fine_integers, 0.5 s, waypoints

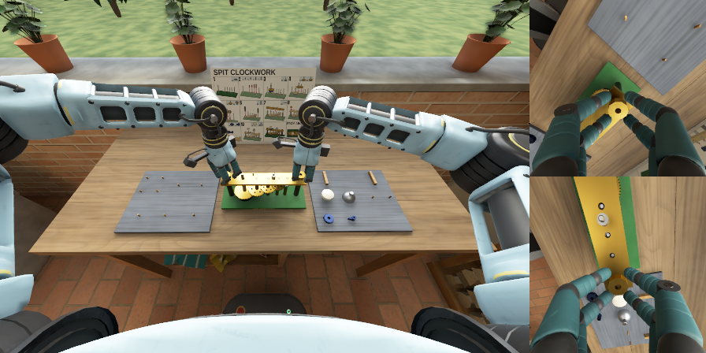R 467 -111 129, 0 0 -100, 98 -18 0, 16, tips 19 -16 131, 19 16 131, -19 16 131, -19 -16 131. L 466 119 128, 0 0 -100, 76 65 0, 16, tips 18 16 131, 19 -16 131, -19 -16 131, -19 16 131. Base. Head 0 52. Camera 129 0 551, 61 0 -79, 0 -100 0
46688,-11071,12883,24060,20126,12,1588,1869,-1619,13085,1857,1589,13104,-1857,1577,13098,-1857,-1566,13092,46557,11857,12777,13094,28535,-33,1643,1843,1628,13135,1857,-1635,13089,-1857,-1634,13132,-1857,1619,13147,0,0,0,5,9068

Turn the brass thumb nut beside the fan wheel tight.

46679,-11109,12849,13782,28199,38,0,1870,-752,13088,1857,622,13107,-1857,610,13101,-1857,-945,13102,46611,11860,12892,360,31403,8,0,1844,694,13102,1857,-793,13092,-1857,-621,13136,-1857,462,13104,12,-26,-3,-2,9067
